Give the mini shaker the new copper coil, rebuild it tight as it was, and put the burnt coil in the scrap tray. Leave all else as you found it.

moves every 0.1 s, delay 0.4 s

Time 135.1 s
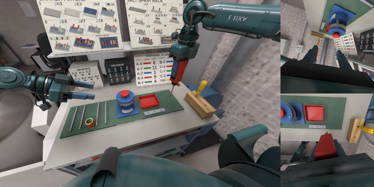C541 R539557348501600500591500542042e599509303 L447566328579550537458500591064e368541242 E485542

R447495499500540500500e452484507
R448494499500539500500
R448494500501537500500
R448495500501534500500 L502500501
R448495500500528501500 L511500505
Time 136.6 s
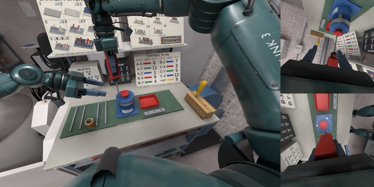C541 R467552347500600500542500409042e534497311 L457566333578550537458500591064e371540251 E485542

Re499500500 L513494510e507493515
L515495511
L513497508
L509499505
L507500503
L506500502
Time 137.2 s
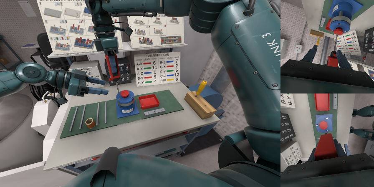C541 R467551347500600500542500409042e534497311 L460565335578550537458500591064e373539255 E485542

L501500500
R500499500 L490499495
L479499490
L469500485
L464500484e485504469
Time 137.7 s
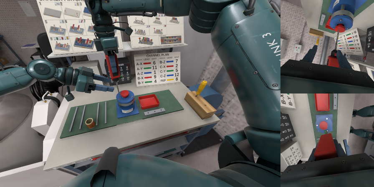C541 R467551347500600500543500410042e534497311 L465564338578550537458500591064e375538259 E485542

L470500486e489502474
L480500490e493502482
L490500495e497501492
Le499499498
hold
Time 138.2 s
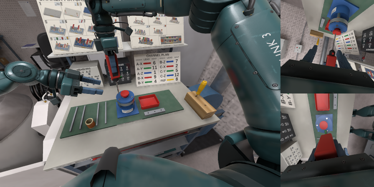C541 R467552347500600500543500410042e534497311 L452564332578550537457499590064e370540248 E485542

hold
R498510499
R497519498
R498519498
R500514499
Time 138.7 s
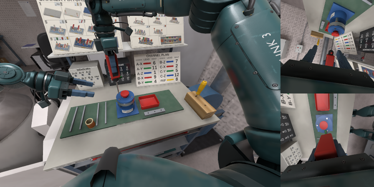C541 R467551347500600500543500409042e534497311 L447564329578550537458499591064e368540243 E485542

R500510500
R500507500
R500506500
R500506500
R500506500
